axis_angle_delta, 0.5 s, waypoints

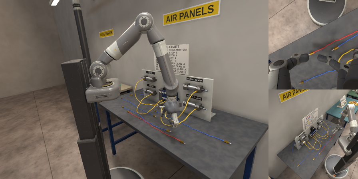R 489 -105 150, -2 -5 -100, -7 100 -5, 24, tips 0 -25 158, 30 125 157, 0 23 160, -30 124 158. Base. Camera 251 -945 701, 1 95 -31, 99 -4 -10

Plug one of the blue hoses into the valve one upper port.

position: 0.0 0.1 0.0; gripper: 2.4; thumb: 0.0 -0.1 0.0; index: 0.0 0.1 0.0; middle: 0.0 0.0 0.0; ring: 0.0 0.0 0.0
base: 0.0 0.0 10.3
